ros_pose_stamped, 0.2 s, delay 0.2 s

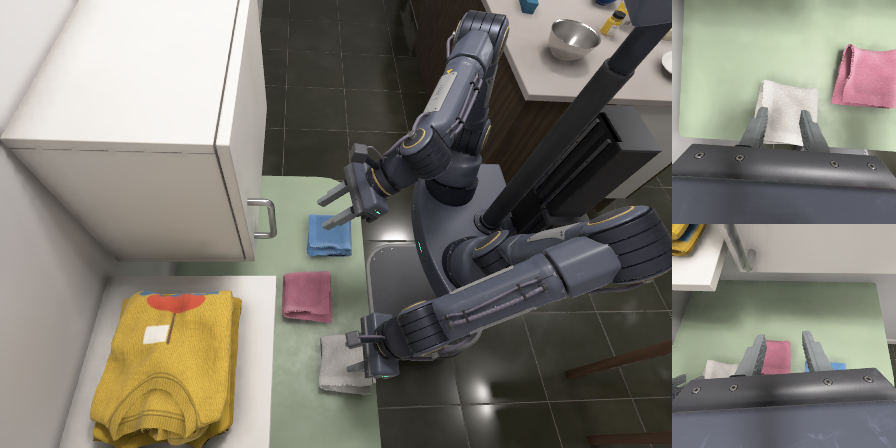R 477 153 1113, 71 10 -69, 14 -99 0, 45. L 420 392 939, 40 0 -91, 0 -100 0, 39. Base. Camera 532 553 1735, -10 -51 -85, -100 5 9
right_pose: {position: {x: 0.4773, y: 0.1530, z: 1.1128}, orientation: {x: -0.918, y: -0.063, z: -0.390, w: 0.027}}
right_gripper: {position: 0.0448}
left_pose: {position: {x: 0.4197, y: 0.3924, z: 0.9386}, orientation: {x: 0.978, y: -0.002, z: 0.206, w: 0.001}}
left_gripper: {position: 0.0394}
base: {forward: 0.0000, left: 0.0000, turn_left: 0.000}

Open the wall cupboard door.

right_pose: {position: {x: 0.5114, y: 0.1846, z: 1.1851}, orientation: {x: -0.892, y: -0.101, z: -0.438, w: 0.051}}
right_gripper: {position: 0.0447}
left_pose: {position: {x: 0.4194, y: 0.3923, z: 0.9388}, orientation: {x: 0.978, y: -0.002, z: 0.206, w: 0.001}}
base: {forward: -0.0002, left: 0.0000, turn_left: 0.000}
